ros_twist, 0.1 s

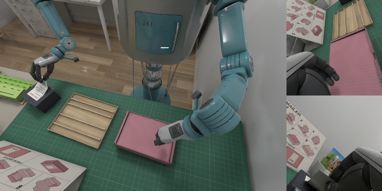R 379 -525 117, 66 -26 -71, 63 -34 70, 0, tips 15 41 123, 21 51 125, 4 53 125. L 558 108 140, -6 15 -99, -39 91 16, 37, tips 16 -21 124, 21 -73 125, 4 -73 125. Base. Camera 688 27 630, -51 -7 -86, -16 99 1

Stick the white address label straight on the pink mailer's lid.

right_twist: {linear: {x: 0.058, y: -0.019, z: 0.146}, angular: {x: 0.00, y: 0.00, z: 0.00}}
right_gripper: {position: 0.000}
right_thumb: {thumb_x: 0.000, thumb_y: 0.000, thumb_z: 0.000}
right_index: {index_x: 0.000, index_y: 0.000, index_z: 0.000}
right_middle: {middle_x: 0.000, middle_y: 0.000, middle_z: 0.000}
left_twist: {linear: {x: 0.000, y: 0.000, z: 0.000}, angular: {x: 0.00, y: 0.00, z: 0.00}}
left_gripper: {position: 0.037}
left_thumb: {thumb_x: 0.000, thumb_y: 0.000, thumb_z: 0.000}
left_index: {index_x: 0.000, index_y: 0.000, index_z: 0.000}
left_middle: {middle_x: 0.000, middle_y: 0.000, middle_z: 0.000}
cmd_vel: {linear: {x: 0.000, y: 0.000}, angular: {z: 0.00}}
